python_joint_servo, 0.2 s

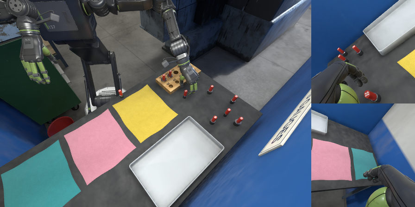R joints 107 12 -87 110 -109 96 -84, 424 45 273, 0 0 -100, 100 0 0, 96, tips 15 -12 123, 21 106 124, 4 106 125, -13 107 122, -28 104 102. L joints 53 93 -73 85 68 -39 43, 412 649 78, 1 0 -100, -81 -59 0, 40, tips 15 -19 124, 23 -74 125, 7 -74 125, -10 -40 66, -21 -39 60. Torso joints 459. Base. Camera 916 457 705, -56 3 -83, 7 100 -1
right.servo_j([1.863, 0.209, -1.513, 1.912, -1.903, 1.667, -1.463])
right.gripper.move(0.096)
right.move_thumb(0.015, -0.012, 0.123)
right.move_index(0.021, 0.106, 0.124)
right.move_middle(0.004, 0.106, 0.125)
right.move_ring(-0.013, 0.107, 0.122)
right.move_little(-0.028, 0.104, 0.102)
left.servo_j([0.930, 1.624, -1.273, 1.482, 1.182, -0.689, 0.759])
left.gripper.move(0.040)
left.move_thumb(0.015, -0.019, 0.124)
left.move_index(0.023, -0.074, 0.125)
left.move_middle(0.007, -0.074, 0.125)
left.move_ring(-0.010, -0.040, 0.066)
left.move_little(-0.021, -0.039, 0.060)
torso.move(0.459)
base.move(0.000, 0.000, 0.000)

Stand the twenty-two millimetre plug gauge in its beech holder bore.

left.servo_j([0.912, 1.610, -1.288, 1.465, 1.169, -0.656, 0.775])
left.move_index(0.024, -0.074, 0.125)
left.move_middle(0.007, -0.074, 0.126)
